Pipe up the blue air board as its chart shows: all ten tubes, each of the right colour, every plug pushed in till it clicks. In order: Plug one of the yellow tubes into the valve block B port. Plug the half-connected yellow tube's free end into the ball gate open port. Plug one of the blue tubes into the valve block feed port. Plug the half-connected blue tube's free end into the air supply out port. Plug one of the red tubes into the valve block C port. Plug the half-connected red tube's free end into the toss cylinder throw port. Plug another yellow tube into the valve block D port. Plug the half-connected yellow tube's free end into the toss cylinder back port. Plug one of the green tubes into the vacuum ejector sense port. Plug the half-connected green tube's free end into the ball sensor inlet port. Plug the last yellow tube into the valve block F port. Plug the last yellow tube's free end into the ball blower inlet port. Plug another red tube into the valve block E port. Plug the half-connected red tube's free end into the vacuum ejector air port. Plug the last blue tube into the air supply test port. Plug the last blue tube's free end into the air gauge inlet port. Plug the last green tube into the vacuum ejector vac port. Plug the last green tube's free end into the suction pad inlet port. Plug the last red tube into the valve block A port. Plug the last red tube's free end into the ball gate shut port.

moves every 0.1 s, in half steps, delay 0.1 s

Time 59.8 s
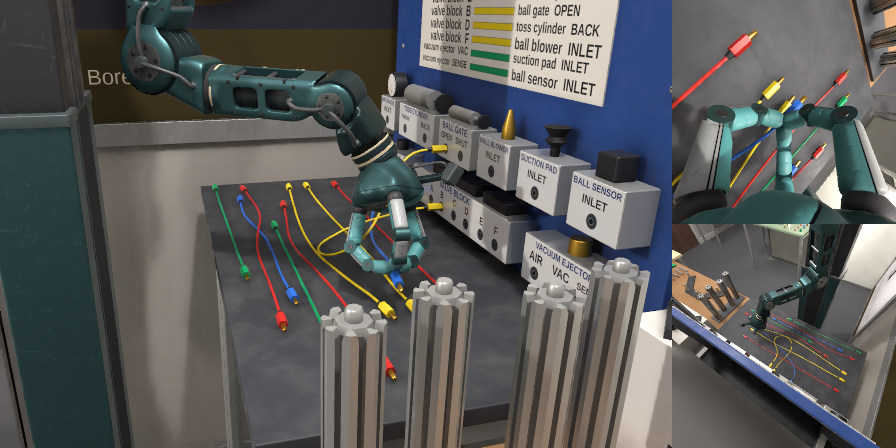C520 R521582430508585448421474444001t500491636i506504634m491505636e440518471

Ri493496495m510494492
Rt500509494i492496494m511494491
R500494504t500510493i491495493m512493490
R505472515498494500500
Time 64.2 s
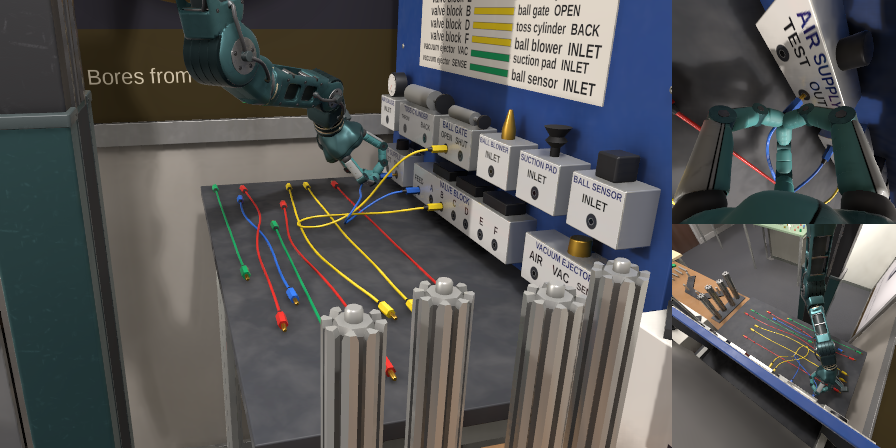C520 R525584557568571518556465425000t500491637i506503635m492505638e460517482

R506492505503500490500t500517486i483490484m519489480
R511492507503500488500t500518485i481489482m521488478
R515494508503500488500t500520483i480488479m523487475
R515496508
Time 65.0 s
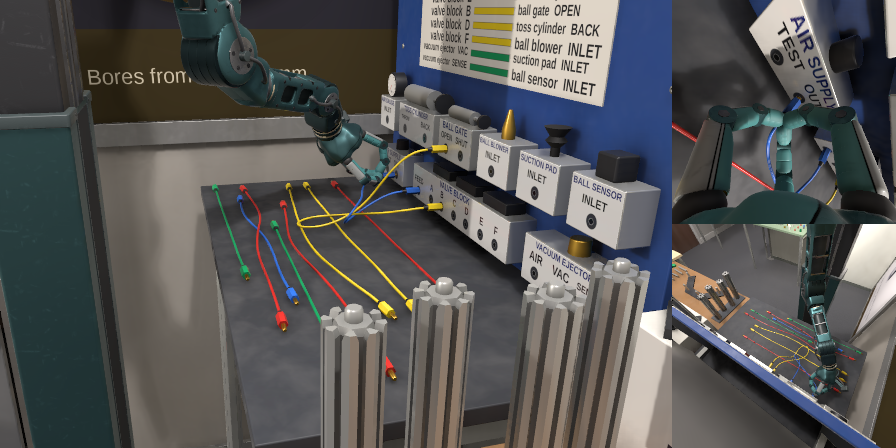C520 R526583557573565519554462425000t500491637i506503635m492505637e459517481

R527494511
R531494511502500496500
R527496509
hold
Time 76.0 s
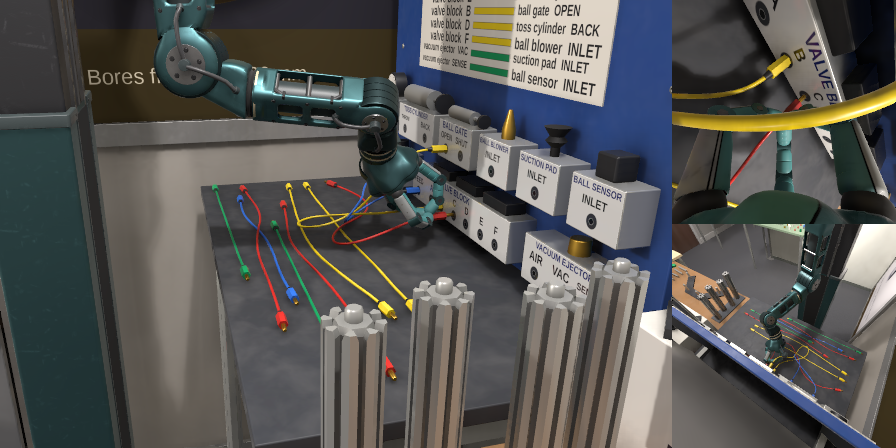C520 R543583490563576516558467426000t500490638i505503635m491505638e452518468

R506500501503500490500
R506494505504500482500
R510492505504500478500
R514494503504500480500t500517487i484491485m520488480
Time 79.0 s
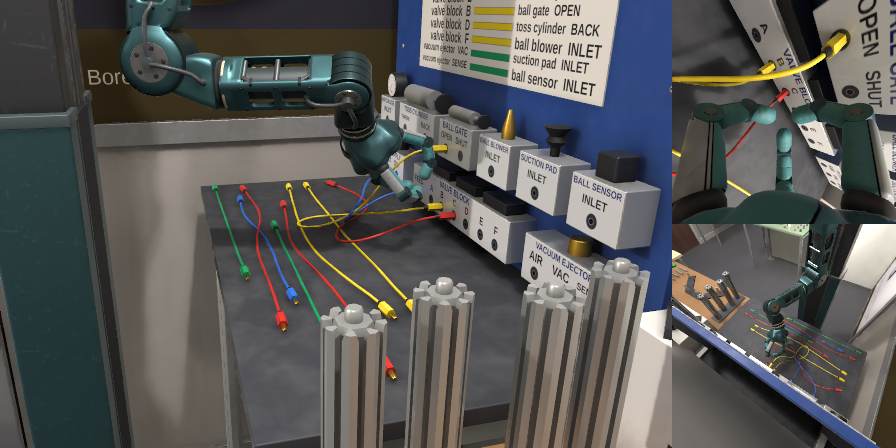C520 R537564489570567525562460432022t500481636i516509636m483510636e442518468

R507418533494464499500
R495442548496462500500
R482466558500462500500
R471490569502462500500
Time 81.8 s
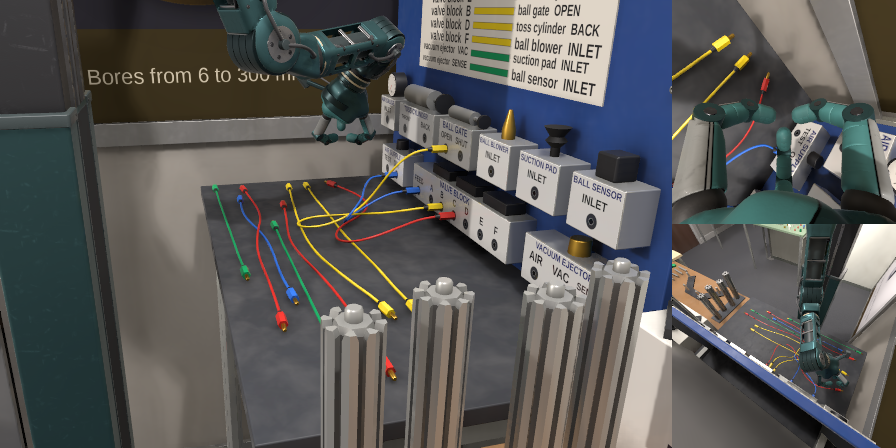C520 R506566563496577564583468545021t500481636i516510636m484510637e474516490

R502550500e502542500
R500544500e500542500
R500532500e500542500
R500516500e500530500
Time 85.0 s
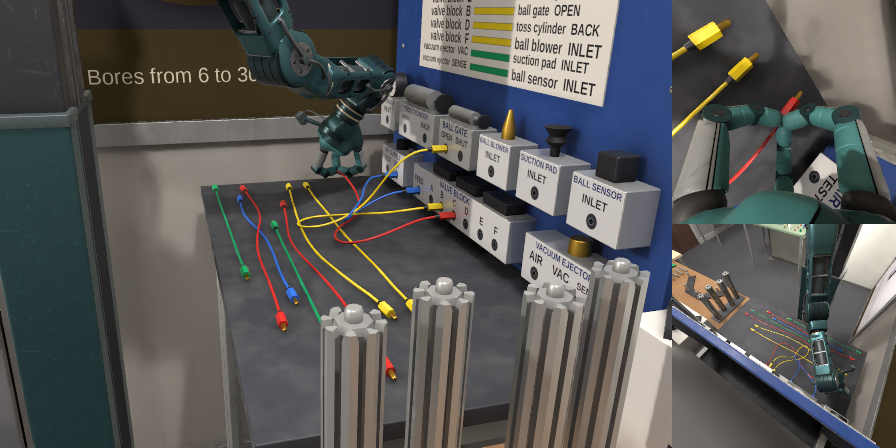C520 R503583574493585552580473553002t500488635i507504633m492505635e480520503

Ri495497497m509495494
Rt500507496m510494493
R500498500t500508495i494496496m511494492
R500490498502508500500i493496495m512493491
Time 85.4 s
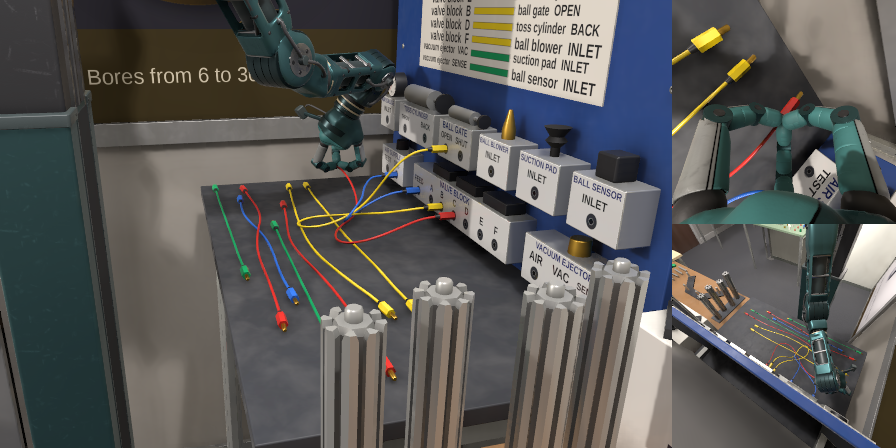C520 R503583574493585552580474553002t500489636i506504634m492505636e480520503

R500482496502518500500t500509494i492496494
R503478492502528498500t500510493i492495493m513492489
R505474488504532498500i491495493m514492489
R506474483504534498500t500511492i490494492m515491488
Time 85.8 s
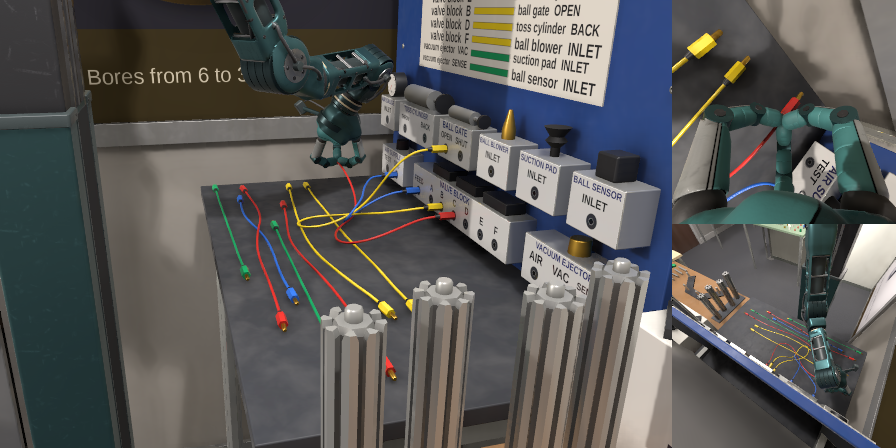C520 R504579573502584554587472541001t500489636i506503634m492505636e475524498

R510478479504536498500
R513482475504538498500t500512491i489494490m516491486
R515482471504538498500
R515482471504536498500t500513490i488493489m518490484
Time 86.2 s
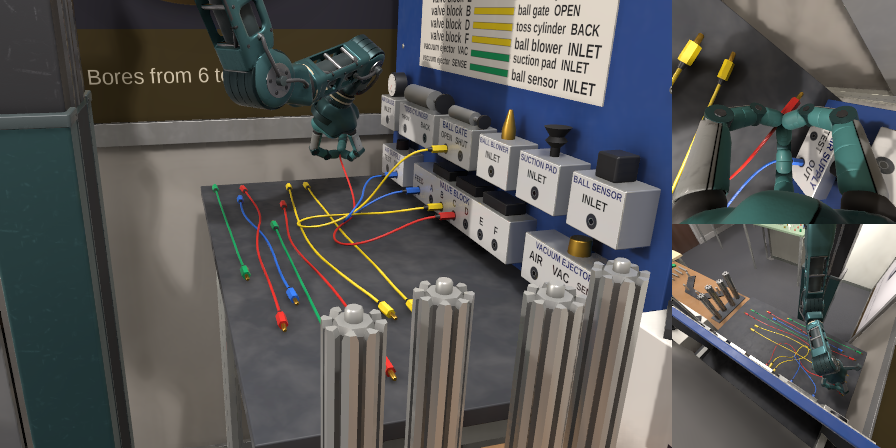C520 R507574568517583554594471516001t500489636i506503634m492505637e470528490

R515484473504536498500i487493489
R515484475504536496500
R515482475504536496500
R513480475504536496500t500514490
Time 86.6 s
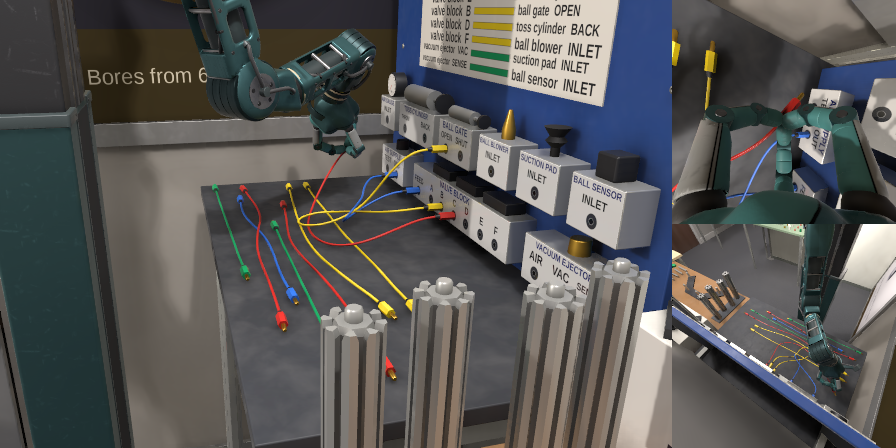C520 R510570563532581550595469490001t500490637i506503634m492505637e464531483

R513480475504538496500
R511480475504538496500
R511478473502536496500i487492488m519489483
R509478473502536498500
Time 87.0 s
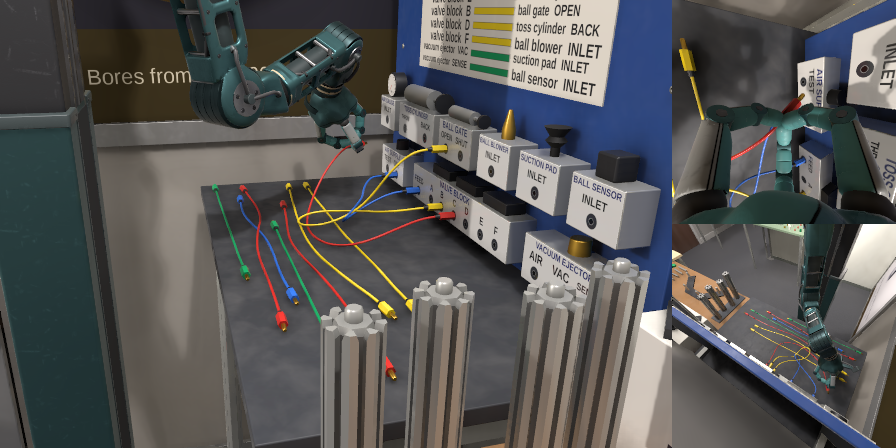C520 R513566557546579541587468464001t500490637i506503634m492505637e459532478

R509476471504536496500
R509476471504536496500
R509476471502536496500
R513480475502536496500
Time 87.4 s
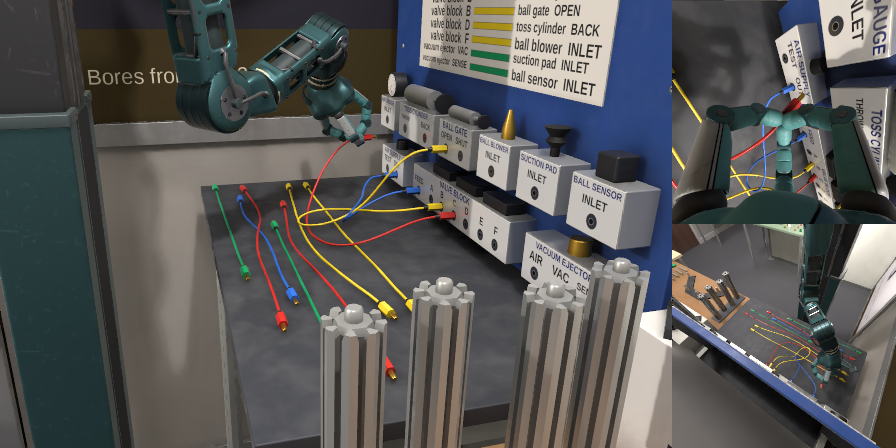C520 R516561551557577529574468441001t500490637i506503634m492505637e456533475

R518484480502536496500
R521488488502534496500
R525490495500530496500
R524494501500524498500
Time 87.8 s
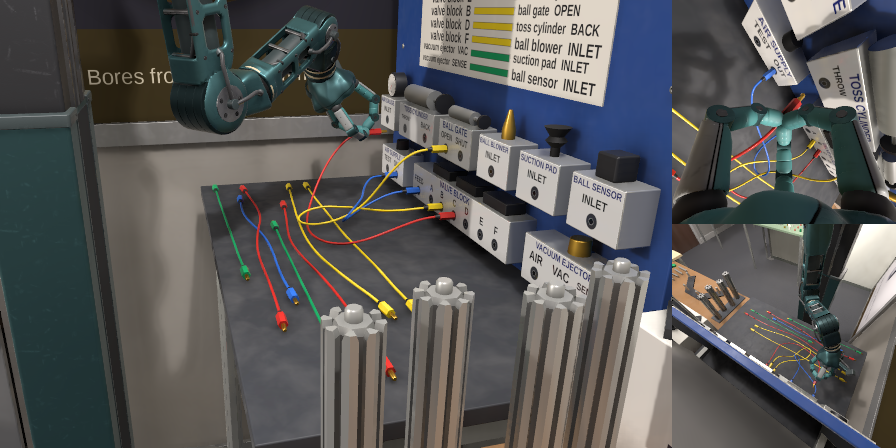C520 R520558547564575515556467424001t500490637i506503634m492505637e456533476

R520498504500518498500
R512500503
hold
hold
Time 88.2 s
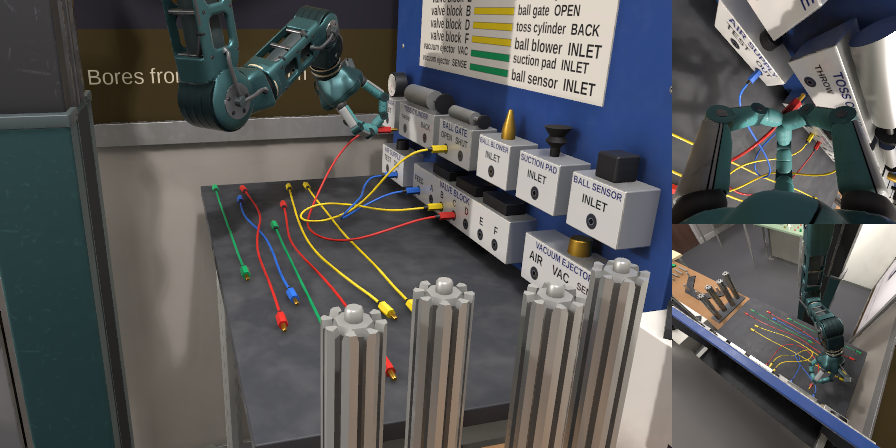C520 R523557547566574508548467419001t500490637i506503634m492505637e457532478

hold
R508496505500494498500
R513492507500490498500
R515492508500486498500
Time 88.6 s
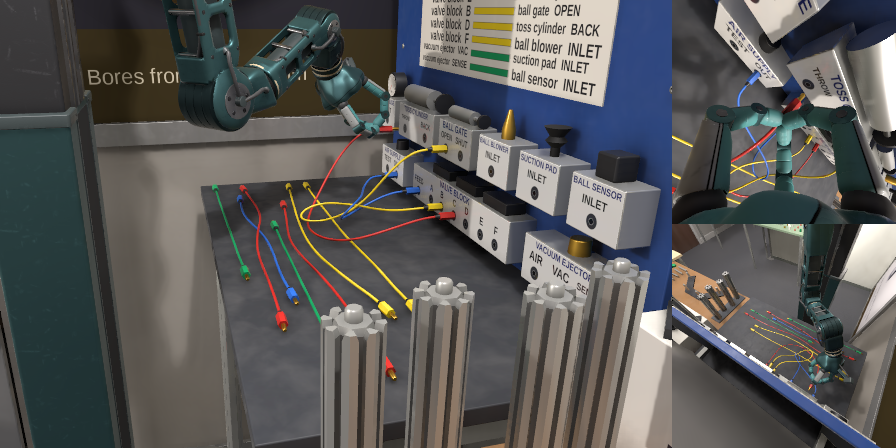C520 R524556548567574511550466420001t500490637i506503634m492505637e458532478

R514496505500486496500
R512504501500490498500
R510510497
R511510495
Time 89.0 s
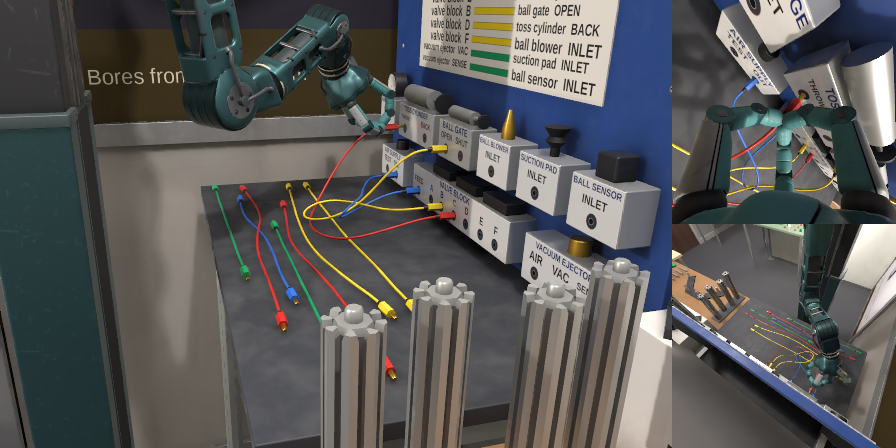C520 R527557548567573515555466424001t500490637i506503634m492505637e459532478

R510508497500500498500
R506502499503500494500
R506494503503500488500t500514489
R510492505504500484500t500516488i485491486m521488481
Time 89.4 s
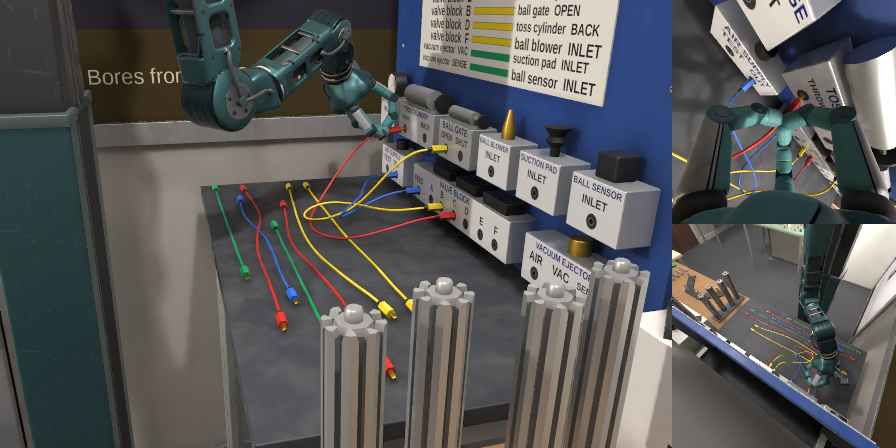C520 R528557548569570516554464424001t500490637i506503634m492505637e458532477

R515492506504500484500t500515488i486492487m520488482
R514496505503500490500t500516486i484491484m522487479
Rt500518485i482489482m524486476
Rt500519484i481489481m525486475
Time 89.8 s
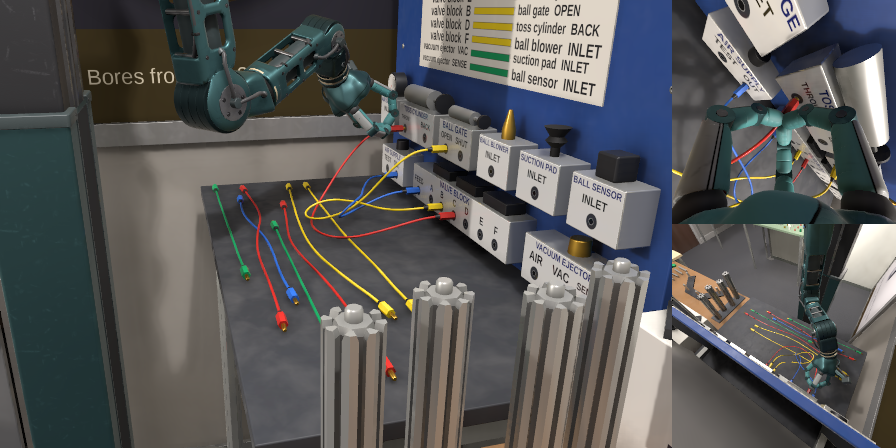C520 R529557548574565518552462423001t500490637i505503634m492505637e457533476

hold
R510498503
R516496504
R523496506
R529496509
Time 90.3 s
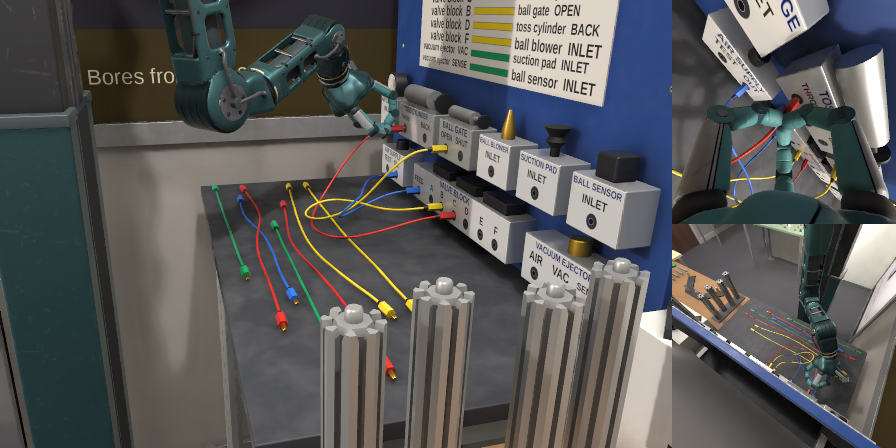C520 R530557549574565518552462423001t500490637i505503634m492505637e457533476

R531496509
R525496507
hold
hold
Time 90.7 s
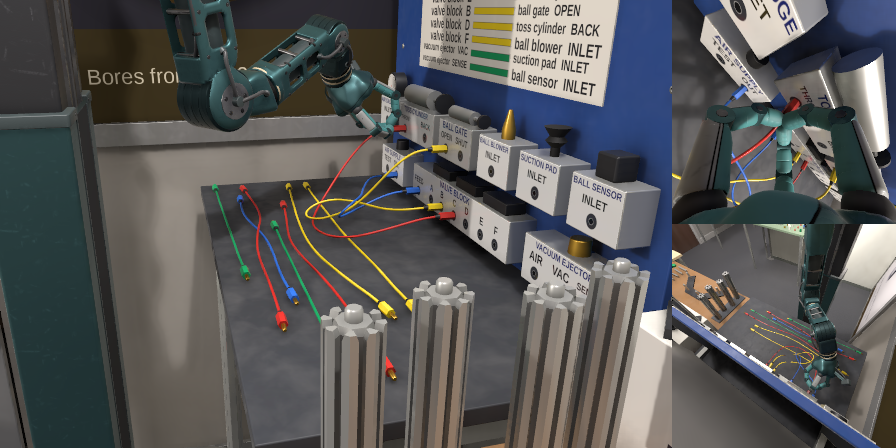C520 R531557549573566517552462424001t500490637i505503634m491505637e458532477

R514498503t500516486i483490484m523487478
R504498500500500500500t500507493i494496493m512493489
R500498500t500495499i506504500m498501497
R500496498t500491500i511506502m492505499
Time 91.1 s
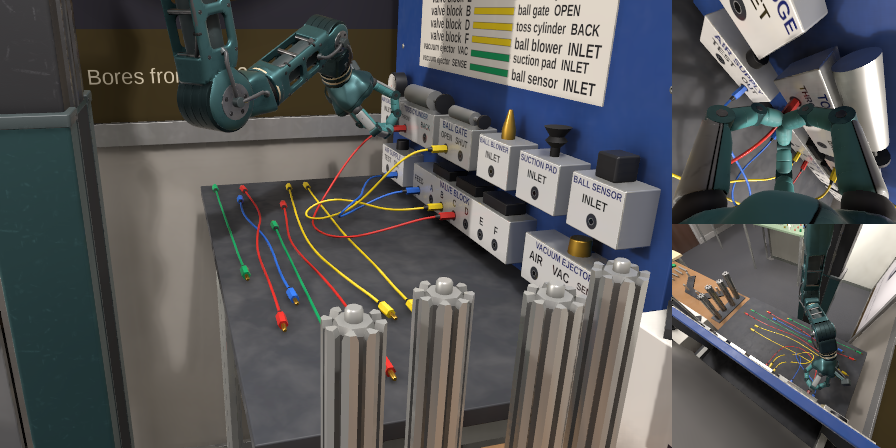C520 R531557549573566517552462424001t500490636i506503634m492505636e458532477

R494490497t500490501m491505500
R486484497t500493501
R474478495t500498500m497502501
R469474489500502500500
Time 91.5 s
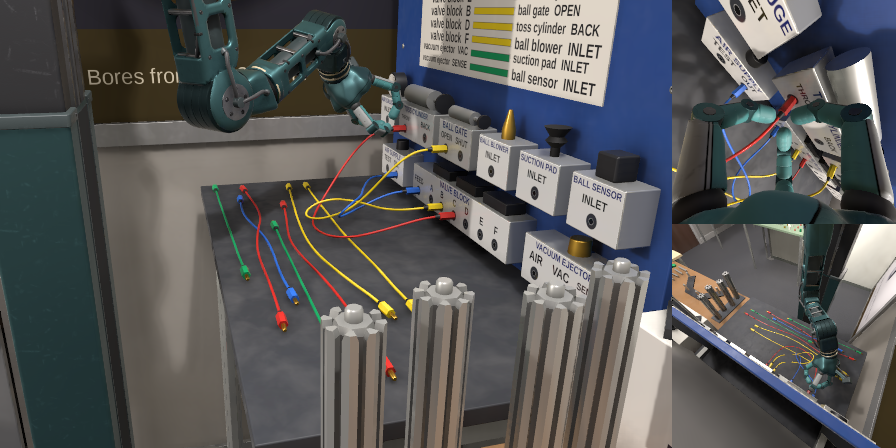C520 R528553548573566518552462423021t500480637i516509636m483510636e457533476

R467474470500512502500
R471472447501522506500
R486478420503530508500
R506484404503534508500
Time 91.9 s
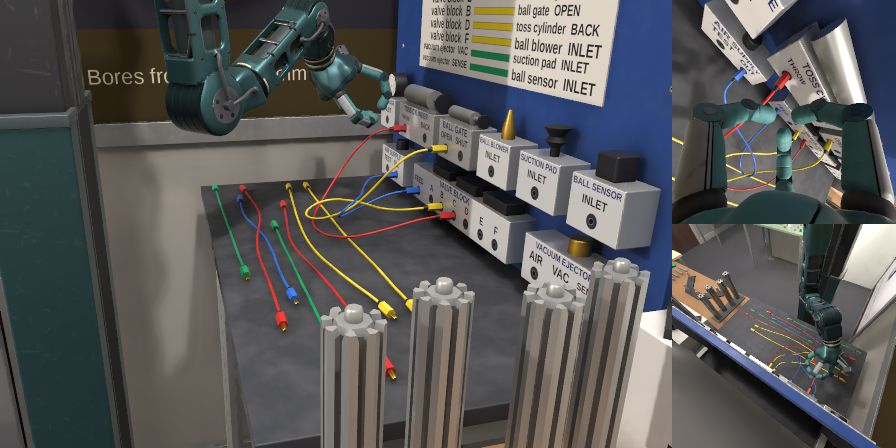C520 R523548538573568509543465417021t500481637i516509636m483510637e453533471

R519492395501536508500
R527498394501536510500
R529502394501536510500
R529504394501536510500
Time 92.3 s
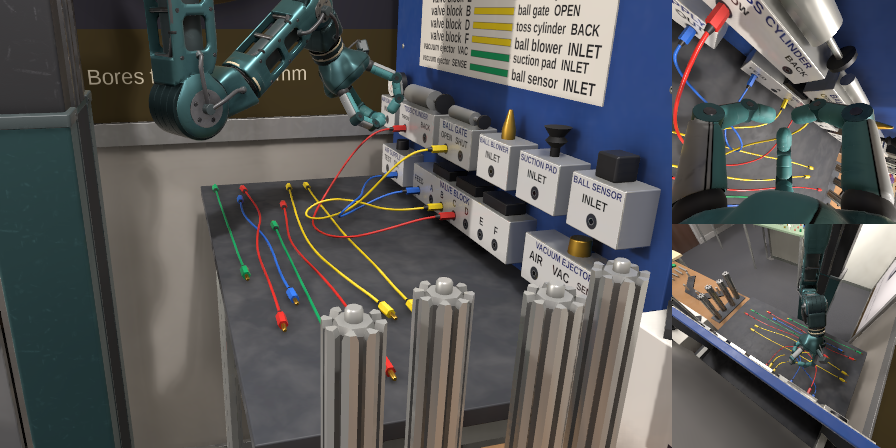C520 R527547515568573492523469408021t500481637i516509636m483510637e449533467

R527508394499534510500
R527514394499534512500
R525518394499534514500
R523520396499534514500
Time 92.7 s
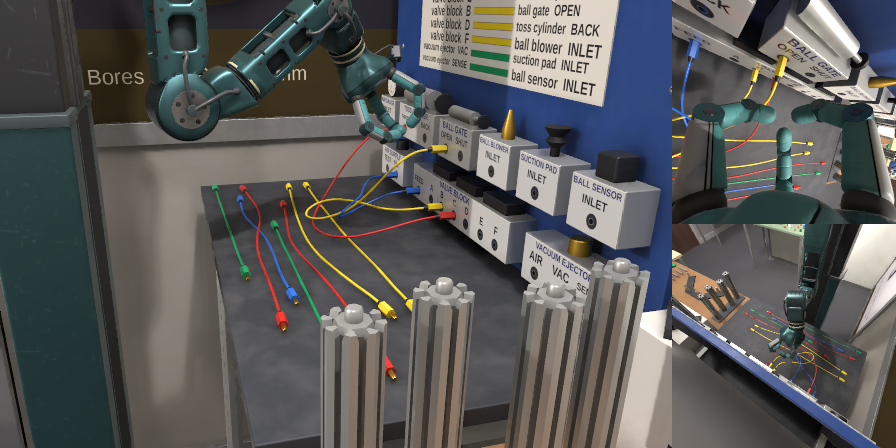C520 R532550492557579477502470405021t500481637i516509636m483510637e448533467

R517526395499534512500
R513530397499534512500
R505538398499534510500
R498542401499536508500
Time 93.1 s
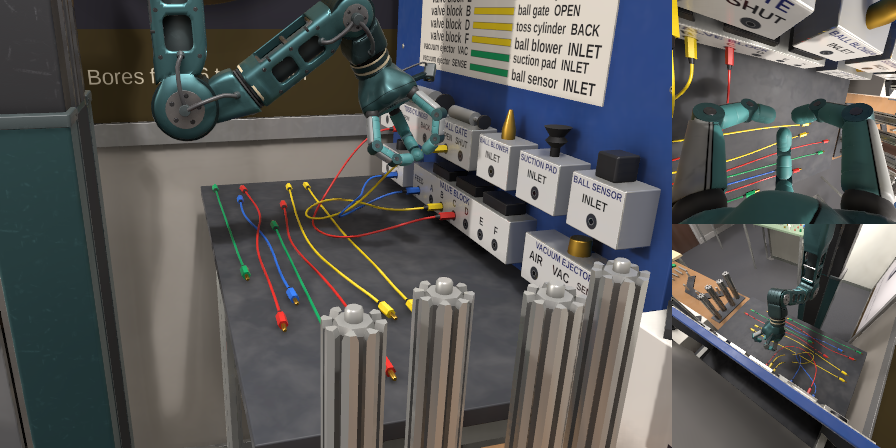C520 R535557470542583465482470406021t500481637i516509636m483510637e448533467

R486550404500538504500
R477554409500538500500
R469560416498538498500
R462564424497536494500
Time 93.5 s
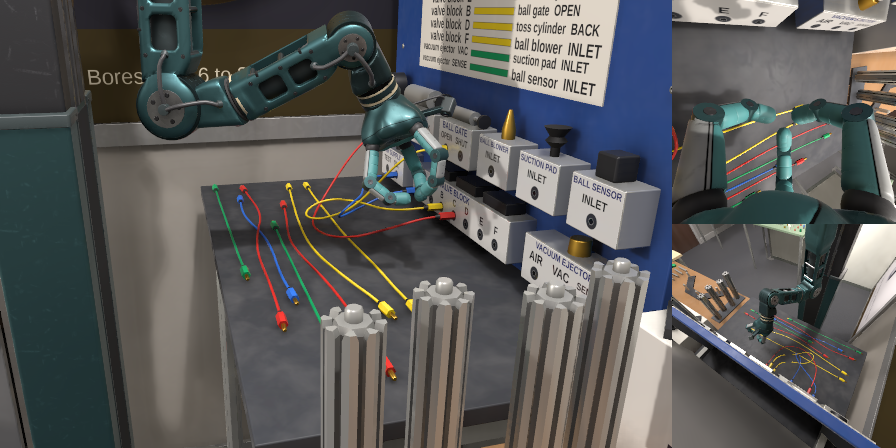C520 R530568450530584455457470415021t500481637i516509636m483510637e442533469

R461562434497532492500
R466558444497526492500
R478552458497518494500
R487542470496510496500
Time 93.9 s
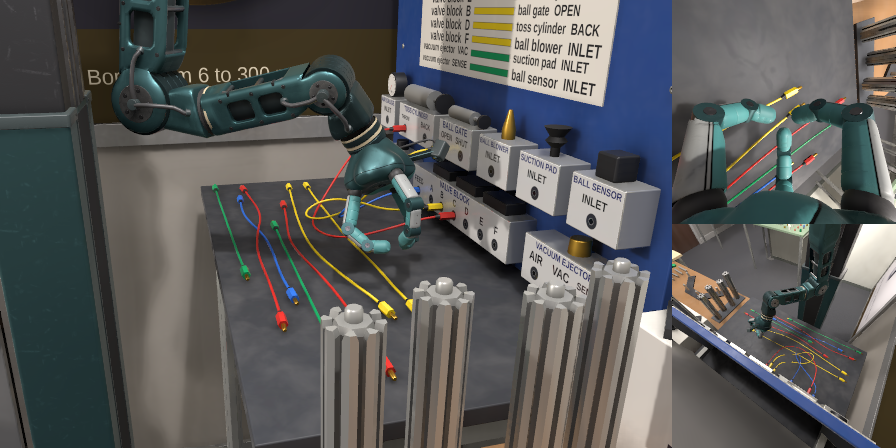C520 R523580438525582449440471425021t500481637i516509636m483510637e435532472

R494524483496506498500
R499508494498502500500
hold
hold
hold
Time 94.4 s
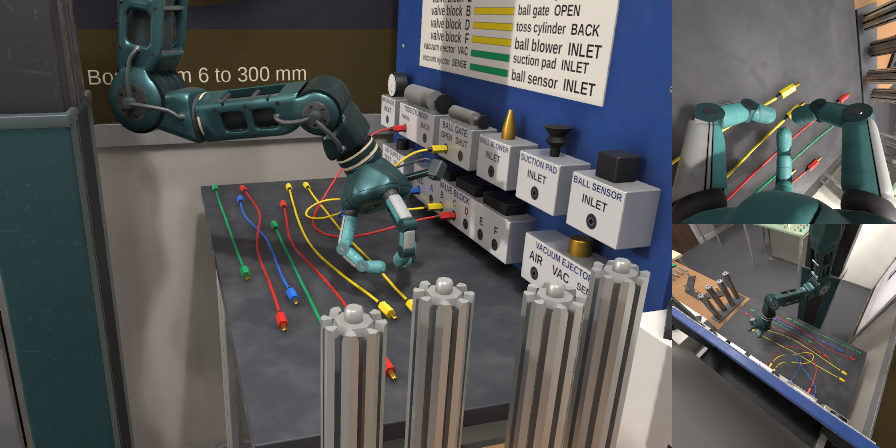C520 R522583436524581447438471427021t500481637i516509636m483510637e434532472

hold
hold
R502500502
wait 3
R507506491502506500500
R514514481506514501500
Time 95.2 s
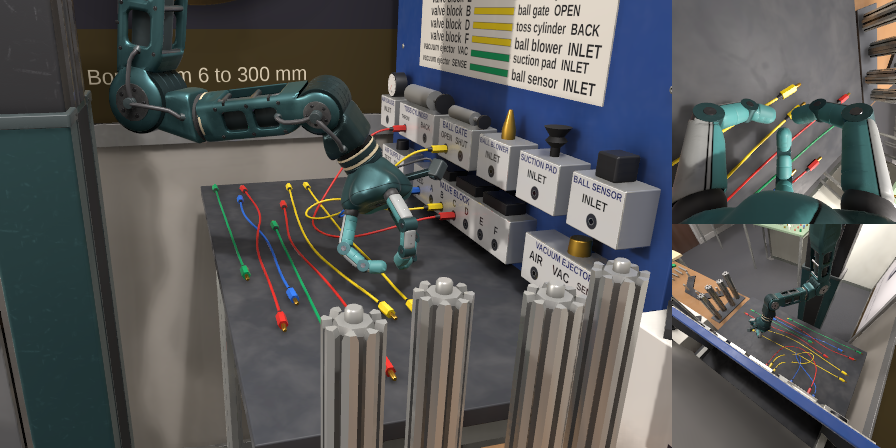C520 R522583436524582447438471427021t500481637i516509636m483510637e435532472

R521520474508518501500
R523522472506518503500
R516530482504516502500
R507534493504510502500
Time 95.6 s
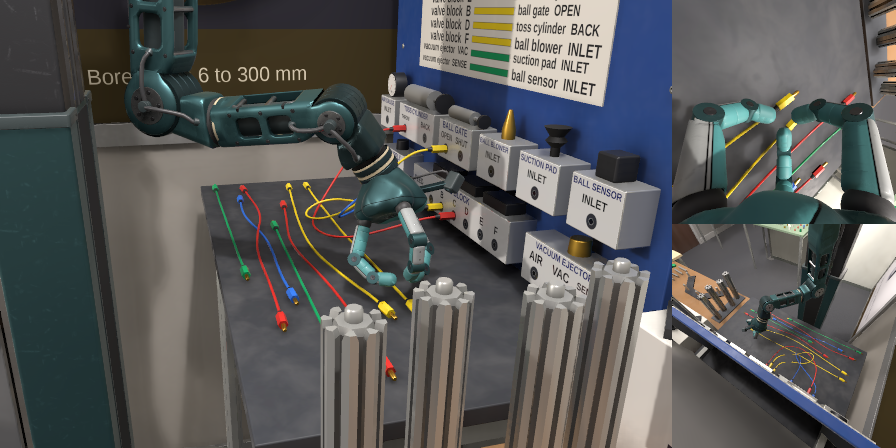C520 R526588430516584448430473434021t500481637i516509636m483510637e443533470

R500530498502504500500
R498522500t500504500i498499500m503499500
R498514500t500506500i496498500m504497500
R500512500
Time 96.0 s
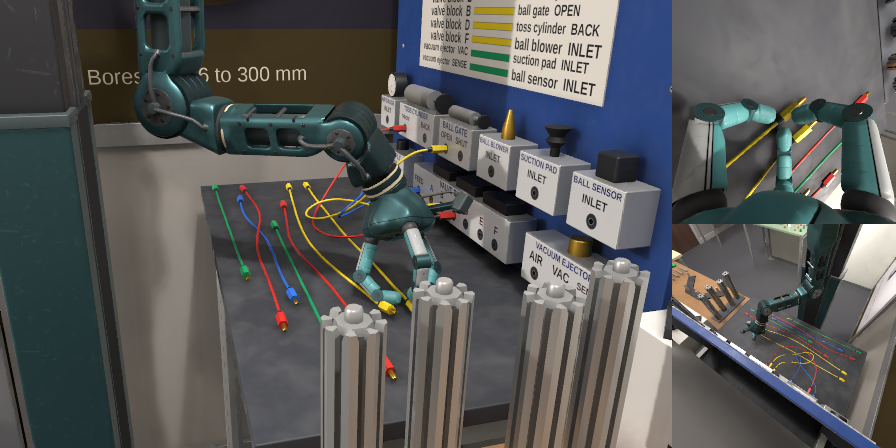C520 R526593430514585449428473436019t500482637i515509636m484509636e444533470

Rt500505499i496498500m504498500
Rt500504500i496498500m504498500
R504512498t500504500i496498500
Rt500499500i500500501m503498500
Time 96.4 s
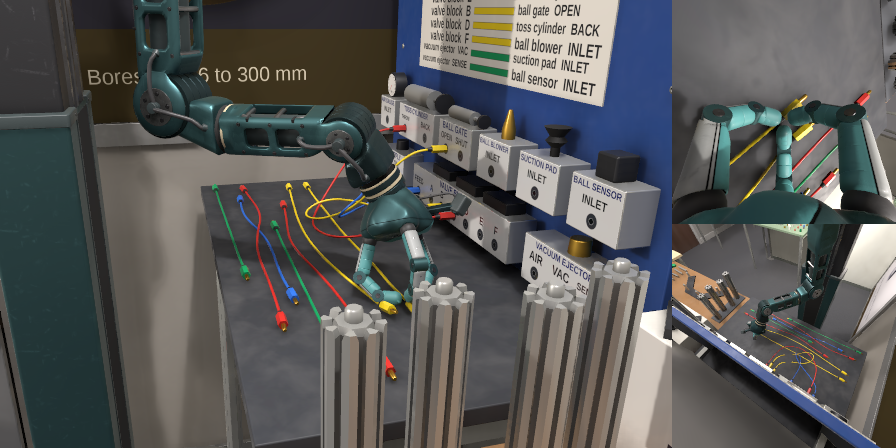C520 R526593430514585449428473436009t500488637i511507636m488507636e444533470

Ri501500501m503498501
Rm504498501
R502504500
R502496500m499500500
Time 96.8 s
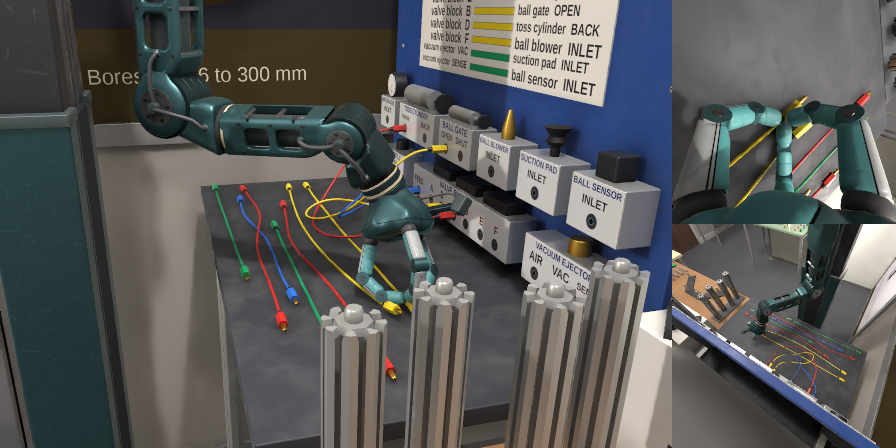C520 R526593430514585449428473436008t500487636i511507636m490506637e444533470

R502484498t500504498i495497497m504498496
R502470498t500505498m504497496
R500454500t500505497i494497496m505497496
R498446500t500504498i496498497m506497496
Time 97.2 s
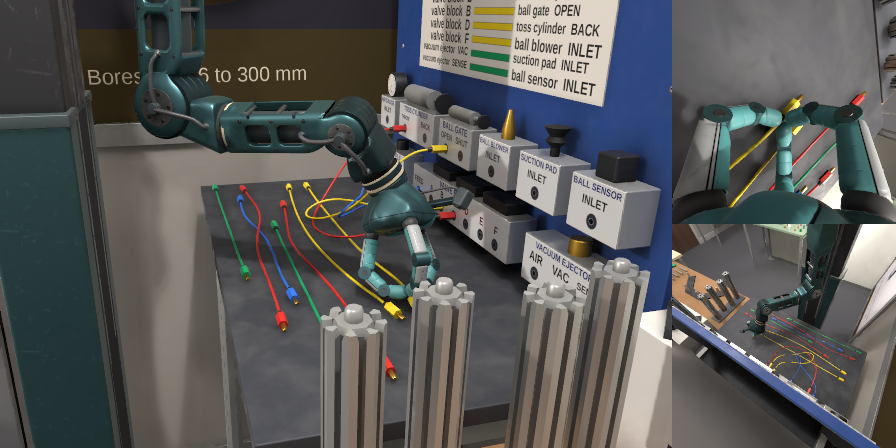C520 R527589430514585449428474436003t500489636i508504634m491505636e443533470

R498462500t500505498i496498498m507496496
Rt500505497i496498498m507496495
Rt500506496i496497497m508495494
Rt500507496i495497496m510494493
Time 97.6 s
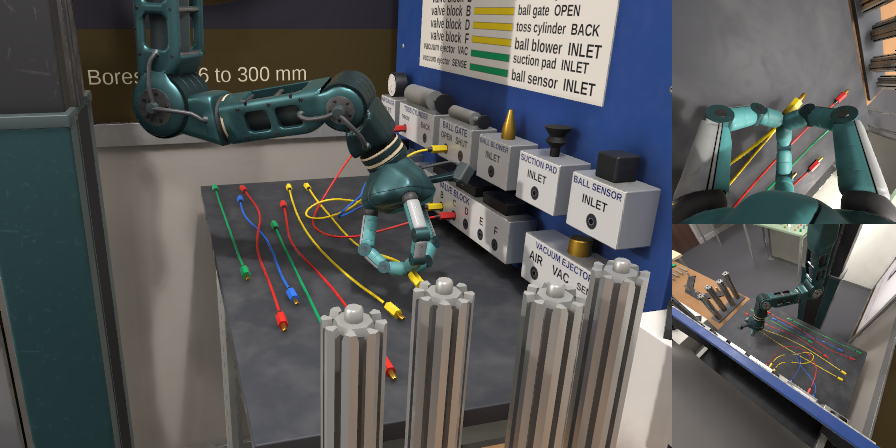C520 R526582430514585449428474436001t500490636i506504634m491505636e443533470

Ri494497496
R500496502500498500500t500508495i493496495m511494492
R502488504498490500500m512493491
R501478510498482500500t500509494i492495494m513493490
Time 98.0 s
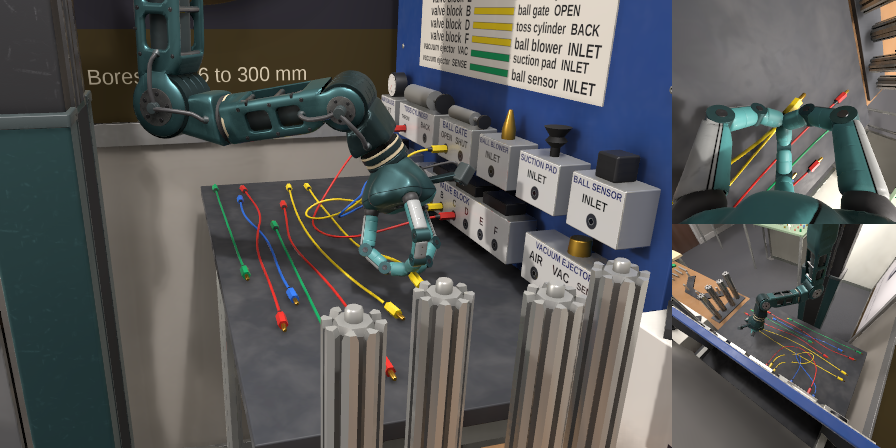C520 R527582430515585449429474435001t500490636i506503634m492505637e443533470

R502478518496474498500t500510493i491495493m513492489
R507480529496468498500i490494492m514492488
R510486539496466496500
R511490545496464496500t500511492i489494491m515491487
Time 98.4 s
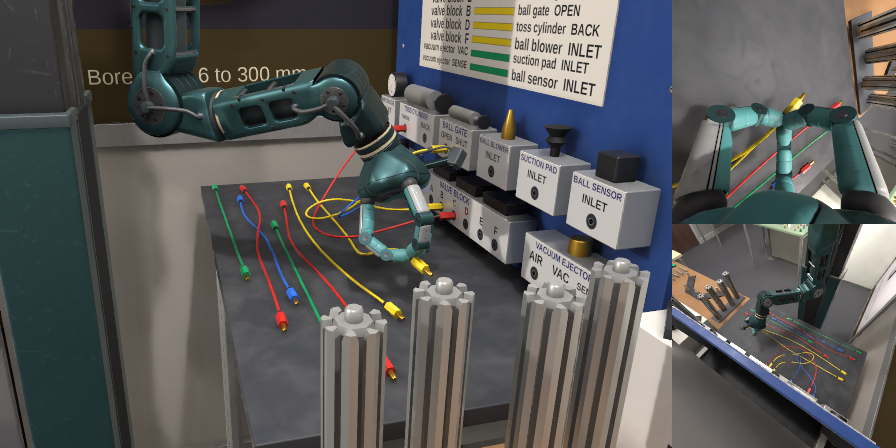C520 R528577435526583451442473423001t500490636i506503634m492505637e440533471

R513492550496464496500
R515492550498464496500t500512491i488493490m517490486
R517488550498464496500
R517484550498464496500t500513490i487492488m518490484
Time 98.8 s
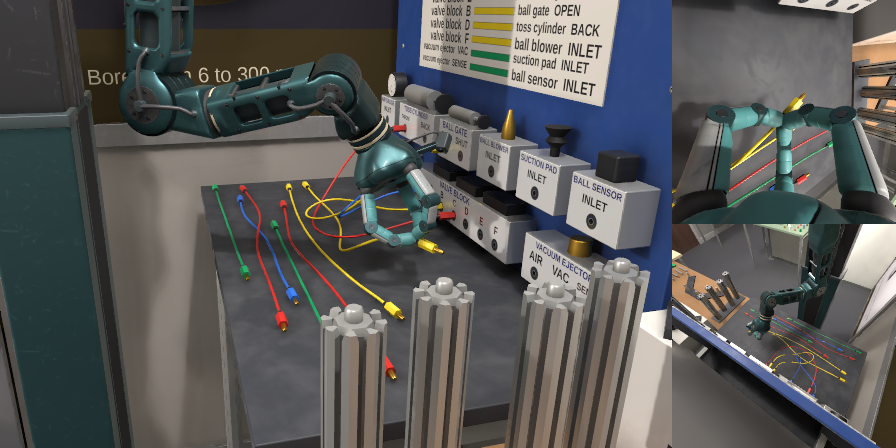C520 R531575445541581458463472411000t500490637i506503634m492505637e438532471

R517482550499464494500t500514489i486492487m519489483
R515482548499464494500
R513484548498462496500t500515488i485491486m520489481
R513488548498462496500
